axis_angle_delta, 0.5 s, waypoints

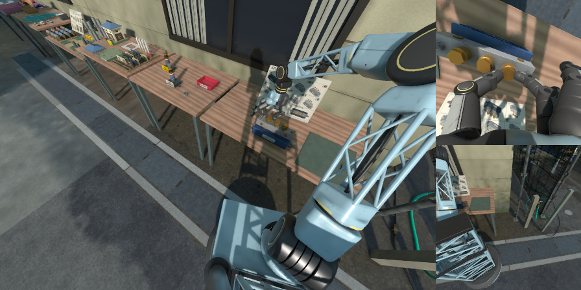R 739 56 989, -1 1 -100, 11 99 1, 21, tips 0 -23 175, 30 108 169, 0 21 178, -30 108 170. Base. Camera 10 220 1626, 56 13 -82, 23 -97 0

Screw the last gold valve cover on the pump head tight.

position: 0.1 0.0 -0.1; rotation: -0.01 0.01 -1.00 55.7; gripper: 0.5; thumb: 0.0 1.4 -0.5; index: 0.0 -1.3 0.6; middle: 0.0 -2.3 -0.9; ring: 0.0 -1.0 0.5
base: 0.0 0.0 0.0
